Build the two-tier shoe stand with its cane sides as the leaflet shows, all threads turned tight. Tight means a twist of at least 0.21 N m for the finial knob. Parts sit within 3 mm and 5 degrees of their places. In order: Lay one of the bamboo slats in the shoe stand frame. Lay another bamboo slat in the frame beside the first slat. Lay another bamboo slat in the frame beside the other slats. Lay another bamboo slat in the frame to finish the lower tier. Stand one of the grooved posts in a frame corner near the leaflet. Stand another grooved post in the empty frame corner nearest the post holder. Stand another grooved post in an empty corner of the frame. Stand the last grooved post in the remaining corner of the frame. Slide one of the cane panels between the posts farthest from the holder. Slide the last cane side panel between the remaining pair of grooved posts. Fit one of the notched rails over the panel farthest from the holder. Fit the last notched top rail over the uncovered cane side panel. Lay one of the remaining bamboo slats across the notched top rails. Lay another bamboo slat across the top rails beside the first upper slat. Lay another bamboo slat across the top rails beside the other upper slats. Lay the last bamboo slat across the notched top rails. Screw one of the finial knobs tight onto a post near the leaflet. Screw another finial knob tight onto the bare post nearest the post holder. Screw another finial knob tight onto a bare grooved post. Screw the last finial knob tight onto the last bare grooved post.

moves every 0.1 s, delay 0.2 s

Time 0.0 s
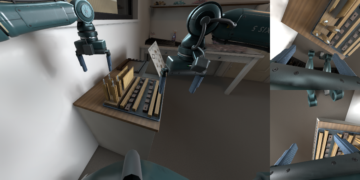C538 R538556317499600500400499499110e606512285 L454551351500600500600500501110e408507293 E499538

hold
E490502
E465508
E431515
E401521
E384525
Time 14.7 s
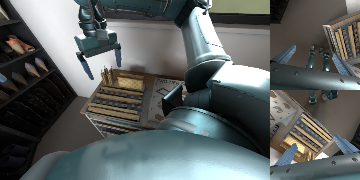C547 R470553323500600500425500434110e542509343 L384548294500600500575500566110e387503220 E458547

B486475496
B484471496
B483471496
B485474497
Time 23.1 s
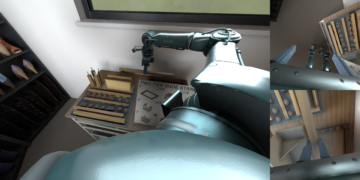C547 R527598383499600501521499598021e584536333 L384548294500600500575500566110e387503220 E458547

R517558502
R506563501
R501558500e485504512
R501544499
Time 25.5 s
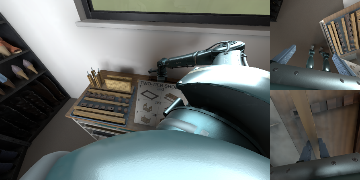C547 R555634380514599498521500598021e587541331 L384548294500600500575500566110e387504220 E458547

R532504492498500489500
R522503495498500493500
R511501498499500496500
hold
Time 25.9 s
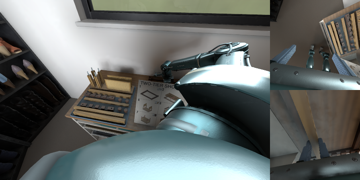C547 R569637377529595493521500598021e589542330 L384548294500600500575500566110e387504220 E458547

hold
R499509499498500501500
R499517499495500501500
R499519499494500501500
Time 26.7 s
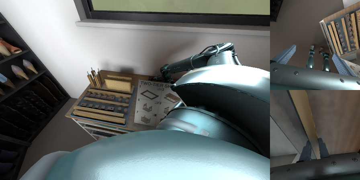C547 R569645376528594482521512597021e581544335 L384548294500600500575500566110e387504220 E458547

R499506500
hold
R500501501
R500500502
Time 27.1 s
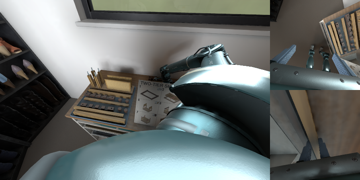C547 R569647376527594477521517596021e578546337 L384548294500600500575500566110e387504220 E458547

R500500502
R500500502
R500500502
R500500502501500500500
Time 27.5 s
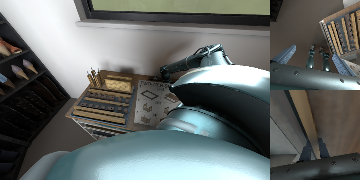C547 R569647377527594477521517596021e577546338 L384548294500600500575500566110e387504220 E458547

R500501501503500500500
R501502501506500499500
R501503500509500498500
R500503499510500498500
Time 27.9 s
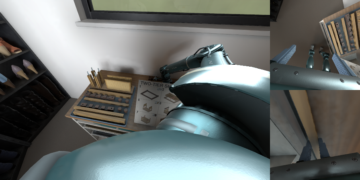C547 R569647377528594482521513597021e578546337 L384548294500600500575500566110e387504220 E458547

R499502499509500498500
R500501499505500499500
R501501498e505503496
R502501498
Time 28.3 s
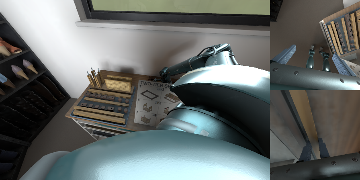C547 R569648377531595494521500598021e582545335 L384548294500600500575500566110e387504220 E458547

R502501498
R500501499
R499502500
R499502500
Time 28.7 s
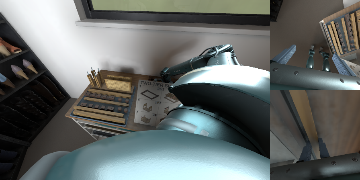C547 R570648377530595494521500598021e583545334 L384548294500600500575500566110e387503220 E458547

R499502500
hold
hold
hold
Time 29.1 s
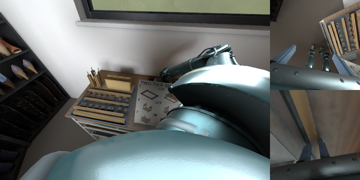C547 R570649377530595493521500598021e582545334 L384548294500600500575500566110e387503220 E458547

R500501500500500500513
hold
hold
hold
R499494500
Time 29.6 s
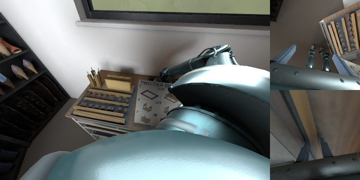C547 R570649377530595493521500598034e582545334 L384548294500600500575500566110e387503220 E458547

R497484500
R486475500501500502496
R469470500501500503500
R455471500500500503500
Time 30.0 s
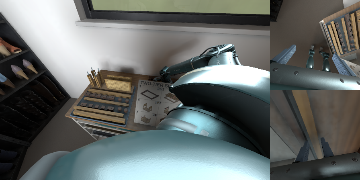C547 R567643377529595494521500598033e585544333 L384548294500600500575500566110e387503220 E458547

R446475500501500504500
R443479499501500504500
R442479499501500504500
R442479500500500505500
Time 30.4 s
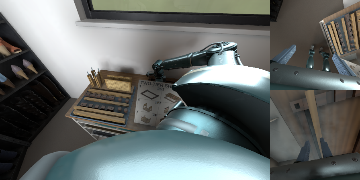C547 R545632377524597496521499598030e581542335 L384548294500600500575500566110e387503220 E458547

R442479500500500505500e472495516
R442480500501500505500
R442479499501499505500
R443480499501499505500
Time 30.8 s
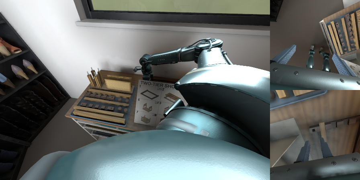C547 R516622377516599497521500598030e569541342 L384548294500600500575500566110e387503220 E458547

R442480500501500505500
R446485493501500505500
R454495481501500505500
R467509467501500505500e486502503
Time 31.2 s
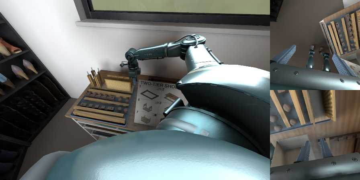C547 R495615376510600498520500598030e555540347 L384548294500600500575500566110e387503220 E458547

R480523457501500505500e495504501
R489531454501500504500e499509500
R492533456500500504500
R494529466500500504500
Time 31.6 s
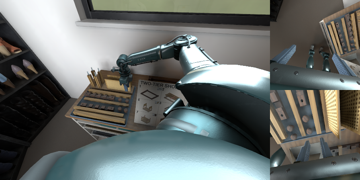C547 R484622359503600500520499598030e551541348 L384547294500600499575500566110e387503220 E458547

R497522480
R499514491
R500506497
R500501500
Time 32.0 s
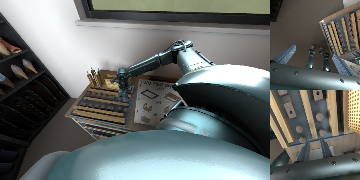C547 R482632349500600500520500598030e550546348 L384547294500600500575500566110e387503220 E458547

hold
hold
R493494502
R483489504
R467495506
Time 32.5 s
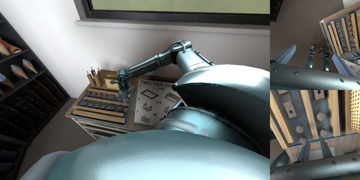C547 R481632349500600500521500598030e549545348 L384547294500600500575500566110e387503220 E458547

R453505509
R445512510
R443515510
R447518510
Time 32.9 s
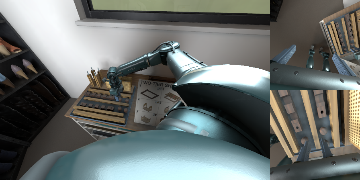C547 R463632353500600500520500598030e532548348 L384547294500600500575500566110e387503220 E458547

R453519509
R466516507
R478512504
R490507502
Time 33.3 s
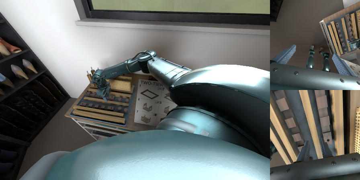C547 R443640356501600499520500598030e510556342 L384547294500600500575500566110e387503220 E458547

hold
hold
hold
hold
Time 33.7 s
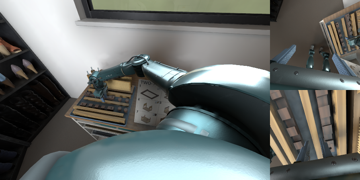C547 R440642357500600500520500598030e507557340 L384547294500600500575500566110e387503220 E458547

R500509501
R500518501
R501521500
R500517500
R500510499
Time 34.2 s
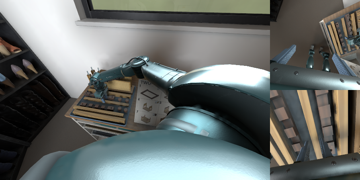C547 R440647357500600500520500598030e506561339 L384547294500600500575500566110e387503220 E458547

hold
hold
hold
R500500501500500500470
hold
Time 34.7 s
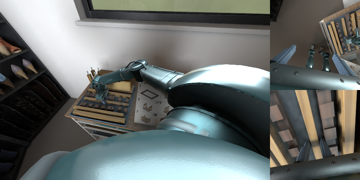C547 R440650357500600500520500598030e505562338 L384547294500600500575500566110e387503220 E458547

hold
R500500499
hold
hold
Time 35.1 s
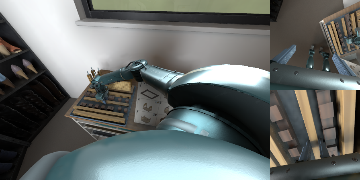C547 R440650357500600500520500598022e505562338 L384547294500600500575500566110e387503220 E458547

hold
R500488500
R501475501
R503458505
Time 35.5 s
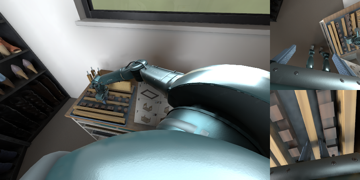C547 R441649357500600500520500598021e506561338 L384547294500600500575500566110e387503220 E458547

R507448510
R513446521e519468513
R520450529
R526452533
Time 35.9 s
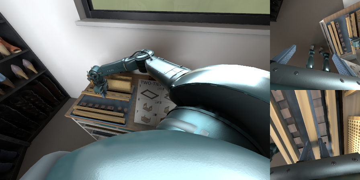C547 R444629362500600500520500598021e513550344 L384547294500600500575500566110e387503220 E458547

R530454531
R536455525
R543461518
R552476515
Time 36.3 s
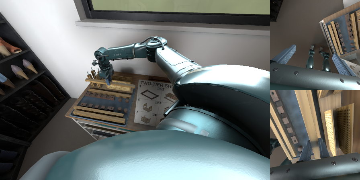C547 R457609374500600500520500598021e526540348 L384548294500600500575500566110e387503220 E458547

R558492514
R561502514
R562505514
R562506514500501499500
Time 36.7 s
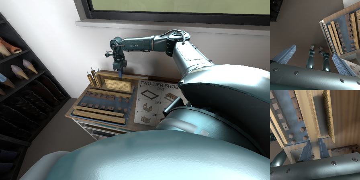C547 R481603381499600500520500598021e548537348 L384548294500600500575500566110e387503220 E458547

R561506514e544500486
R561505514e541499484
R561505514500500500500e538501484
R561508514e535503483
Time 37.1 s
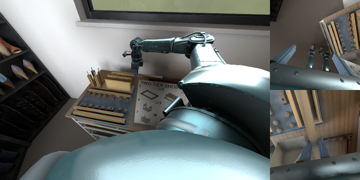C547 R508606387500600500521500598021e568538343 L384548294500600500575500566110e387504220 E458547

R559513514e529503484
R552526512
R543540510500501500500
R533548507
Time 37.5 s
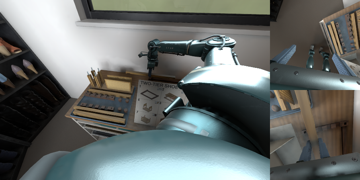C547 R533612392500600500521500598021e580540336 L384548294500600500575500566110e387503220 E458547

R524548505
R515537504
R510524502
R505511501
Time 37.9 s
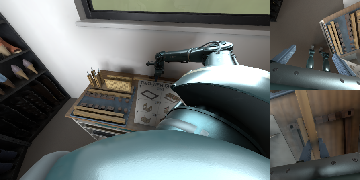C547 R545633395500600500522500598021e579544336 L384548294500600500575500566110e387503220 E458547

hold
hold
R509501498
R521504495499500500500
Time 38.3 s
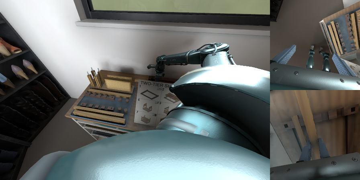C547 R546634395500600500521500598021e579544337 L384548294500600500575500566110e387503220 E458547

R535508492
R545511490498500500500
R545512490497500500500
R539512491497500501500
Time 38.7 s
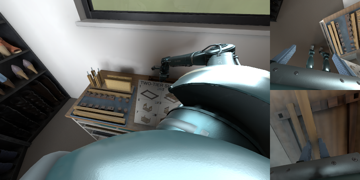C547 R560638392500600499521501598021e584544333 L384548294500600500575500566110e387503220 E458547

R524513495496500501500
R511513497495500500500
R502510499492500501500
R501507500491500501500
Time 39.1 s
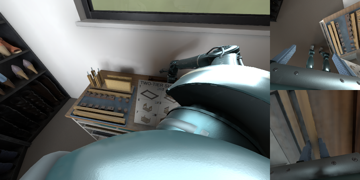C547 R571643389499600493521508597021e584546333 L384548294500600500575500566110e387503220 E458547

R500505500494500501500
R500505500
R500503500
R499502500
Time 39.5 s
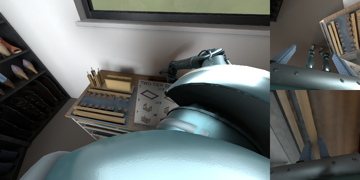C547 R572646389497599484521516596021e579550336 L384548294500600500575500566110e387503220 E458547

R500501501
R500500502
R500499503
hold
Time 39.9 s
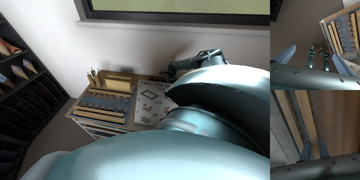C547 R572647389497599484521517596021e578550336 L384548294500600500575500566110e387503220 E458547

R500501502501500500500
R500502501503500500500
R501502500506500499500
R501502500509500498500
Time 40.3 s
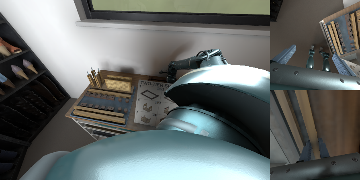C547 R572647390497599485521515597021e579550336 L384548294500600500575500566110e387503220 E458547

R501502499510500498500
R499502499509500498500
R499501499505500499500
R500501498
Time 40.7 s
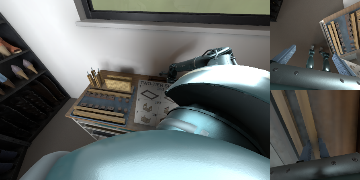C547 R572648390501600499521501598021e585546332 L384548294500600500575500566110e387503220 E458547

R502501498
hold
R501501499
R500502500
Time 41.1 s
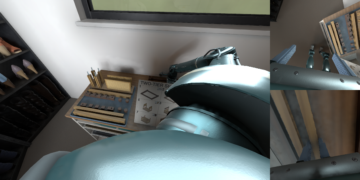C547 R572648389500600501521499598021e585546332 L384548294500600500575500566110e387503220 E458547

R499502500
R499502500
hold
hold
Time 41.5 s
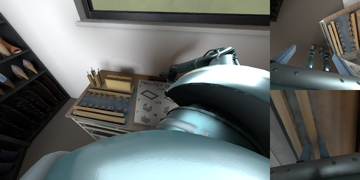C547 R572649389501600500521500598021e585547332 L384548294500600500575500566110e387503220 E458547

hold
R500500500500500500512
hold
hold
hold
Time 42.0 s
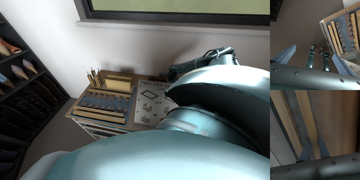C547 R572649389501600500521500598032e584547332 L384548294500600500575500566110e387503220 E458547

R498495500
R495484499
R483475497500500500494
R466472495
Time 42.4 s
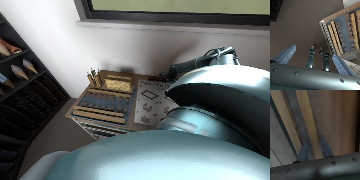C547 R571646389501600500521500598033e586545331 L384548294500600500575500566110e387503220 E458547

R452473493
R444476492
R442479491e489498510
R441480491500499500500e484496513
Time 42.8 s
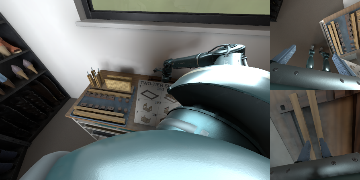C547 R552635386501600501521499598027e587543331 L384548294500600500575500566110e387503220 E458547

R441480492
R441480491
R441480491
R442480492
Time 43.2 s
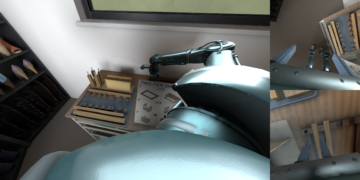C547 R526626383501600501521499598027e578542337 L384548294500600500575500566110e387503220 E458547

R441480491
R441480490
R444484484e463495513
R447492474e466494510
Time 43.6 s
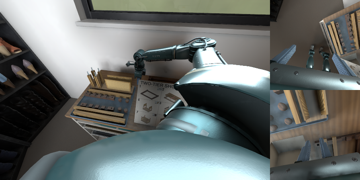C547 R500617379501600501521499598027e563542344 L384548294500600500575500566110e387503220 E458547

R451502466500499501500
R455512461
R457518459
R458521458
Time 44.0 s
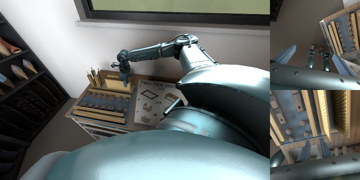C547 R478617366500600501520499598027e548541348 L384548294500600500575500566110e387503220 E458547

R458521458
R458521458
R458521459500499500500
R458521459e452512490
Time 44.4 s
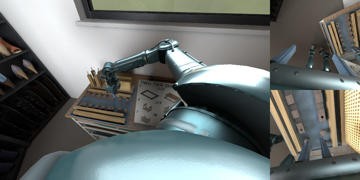C547 R457627345500600501520499598027e530547348 L384548294500600500575500566110e387503220 E458547

R459520460
R461518462
R468516468
R477511478
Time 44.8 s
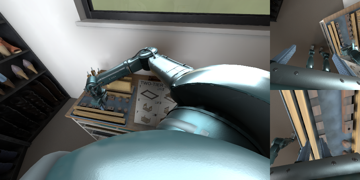C547 R442635330501600500519499598027e510553343 L384548294500600500575500566110e387503220 E458547

R487506488
hold
hold
hold
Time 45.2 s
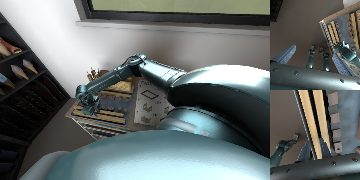C547 R435639324500600501519499598027e503556339 L384548294500600500575500566110e387503220 E458547

hold
R500506500
R500511500
R500514499
R500514500
